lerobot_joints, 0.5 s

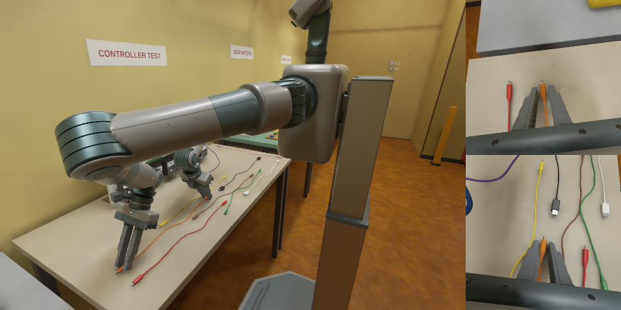R joints 79 -14 -116 83 -93 95 10, 444 73 16, 1 -50 -86, -100 -2 0, 19. L joints 85 65 -125 118 -127 84 -22, 434 518 17, -2 50 -87, 100 3 0, 23. Torso joints 780. Base. Camera -108 846 564, 45 -82 -35, -88 -48 1
{"right_j1.pos": 79.3, "right_j2.pos": -14.3, "right_j3.pos": -116.2, "right_j4.pos": 83.1, "right_j5.pos": -93.2, "right_j6.pos": 95.3, "right_j7.pos": 9.5, "right_grip.pos": 15, "left_j1.pos": 84.6, "left_j2.pos": 64.6, "left_j3.pos": -124.7, "left_j4.pos": 118.2, "left_j5.pos": -126.8, "left_j6.pos": 84.4, "left_j7.pos": -22.2, "left_grip.pos": 18, "t1.pos": 780.1, "forward.pos": 0.0, "left.pos": 0.0, "turn_left.pos": 0.0}

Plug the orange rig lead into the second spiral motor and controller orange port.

{"right_j1.pos": 79.7, "right_j2.pos": -14.2, "right_j3.pos": -115.9, "right_j4.pos": 83.7, "right_j5.pos": -93.0, "right_j6.pos": 95.4, "right_j7.pos": 9.5, "right_grip.pos": 0, "left_j1.pos": 85.2, "left_j2.pos": 64.8, "left_j3.pos": -124.5, "left_j4.pos": 118.5, "left_j5.pos": -126.4, "left_j6.pos": 84.9, "left_j7.pos": -22.5, "left_grip.pos": 0, "t1.pos": 780.0, "forward.pos": -0.1, "left.pos": 0.0, "turn_left.pos": 0.0}
